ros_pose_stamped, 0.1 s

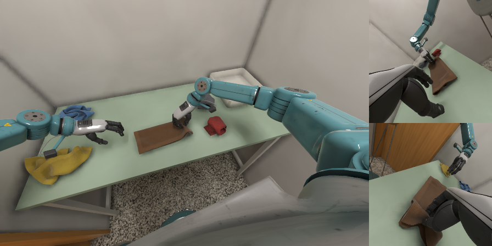R 504 -164 837, 0 0 -100, 6 100 0, 4, tips 15 34 124, 21 52 125, 6 54 126. L 517 138 888, 3 -25 -97, -8 96 -25, 58, tips 15 -10 125, 21 -84 126, 4 -83 125. Base. Head -22 52. Camera 137 -28 1357, 57 -23 -79, -38 -93 0
right_pose: {position: {x: 0.5040, y: -0.1642, z: 0.8368}, orientation: {x: -0.028, y: -1.000, z: 0.001, w: 0.001}}
right_gripper: {position: 0.0037}
right_thumb: {thumb_x: 0.0150, thumb_y: 0.0345, thumb_z: 0.1240}
right_index: {index_x: 0.0207, index_y: 0.0523, index_z: 0.1248}
right_middle: {middle_x: 0.0062, middle_y: 0.0540, middle_z: 0.1256}
left_pose: {position: {x: 0.5168, y: 0.1376, z: 0.8882}, orientation: {x: -0.044, y: 0.991, z: -0.128, w: 0.009}}
left_gripper: {position: 0.0583}
left_thumb: {thumb_x: 0.0152, thumb_y: -0.0102, thumb_z: 0.1246}
left_index: {index_x: 0.0209, index_y: -0.0837, index_z: 0.1256}
left_middle: {middle_x: 0.0042, middle_y: -0.0834, middle_z: 0.1250}
base: {forward: 0.0000, left: 0.0000, turn_left: 0.000}
head: {pan: -0.385, tilt: 0.908}

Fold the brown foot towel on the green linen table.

right_pose: {position: {x: 0.5036, y: -0.1749, z: 0.8455}, orientation: {x: -0.028, y: -1.000, z: 0.002, w: 0.001}}
right_gripper: {position: 0.0000}
right_thumb: {thumb_x: 0.0189, thumb_y: 0.0662, thumb_z: 0.1095}
right_index: {index_x: 0.0192, index_y: 0.0332, index_z: 0.1152}
right_middle: {middle_x: 0.0051, middle_y: 0.0421, middle_z: 0.1194}
left_pose: {position: {x: 0.5170, y: 0.1375, z: 0.8878}, orientation: {x: -0.044, y: 0.991, z: -0.128, w: 0.009}}
left_gripper: {position: 0.0585}
left_thumb: {thumb_x: 0.0153, thumb_y: -0.0103, thumb_z: 0.1246}
left_middle: {middle_x: 0.0041, middle_y: -0.0834, middle_z: 0.1250}
base: {forward: 0.0001, left: -0.0001, turn_left: 0.000}
head: {pan: -0.382, tilt: 0.908}
